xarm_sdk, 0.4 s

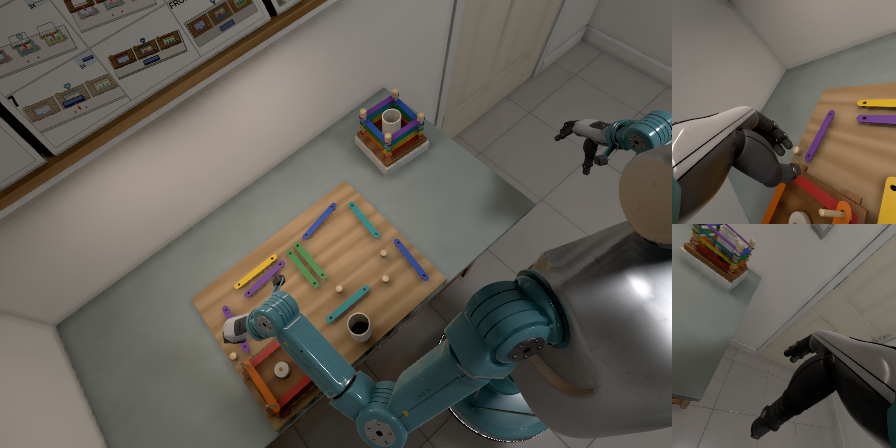R 414 -228 168, 0 0 -100, 100 0 0, 96, tips 15 -12 123, 21 106 124, 4 106 125. L 261 700 140, 0 5 -100, -18 -98 -5, 24, tips 15 -28 124, 22 -66 125, 4 -67 125. Base. Camera -4 452 1070, 45 -4 -89, -31 -94 -12
right.set_servo_cartesian([413.9, -227.6, 168.3, -179.9, 0.0, 90.0])
right.set_gripper_position(850)
right.move_thumb(15.1, -11.9, 123.1)
right.move_index(21.2, 105.6, 124.3)
right.move_middle(4.1, 106.2, 125.3)
left.set_servo_cartesian([261.4, 700.3, 139.6, -177.4, 0.3, -10.3])
left.set_gripper_position(209)
left.move_thumb(14.8, -27.7, 124.1)
left.move_index(21.5, -66.1, 125.3)
left.move_middle(4.0, -66.5, 125.3)
base.move(0.0, 0.0, 0.0)

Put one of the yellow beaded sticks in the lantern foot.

right.set_servo_cartesian([414.2, -227.4, 168.7, -180.0, 0.0, 90.0])
left.set_servo_cartesian([325.4, 686.8, 121.4, -177.7, 0.0, -28.0])
left.set_gripper_position(211)
left.move_thumb(14.8, -27.4, 124.1)
left.move_index(21.5, -65.3, 125.3)
left.move_middle(4.2, -66.0, 125.1)
